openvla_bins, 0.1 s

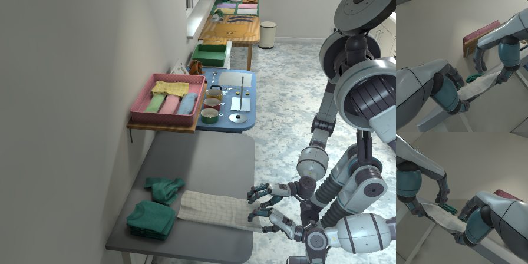R 263 327 1547, -78 57 25, -60 -60 -52, 45, tips 21 25 153, 30 91 155, 6 91 154. L 254 392 1453, -71 33 62, 56 80 22, 46, tips 21 -25 153, 30 -91 155, 6 -92 154. Base. Camera 1892, -1 -83 -56

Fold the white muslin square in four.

128 128 129 128 128 128 76 128 133 127 128 125 127 128 127 128 128 128 128 128 128 128 80 128 124 127 128 130 128 128 129 128 128 128 128
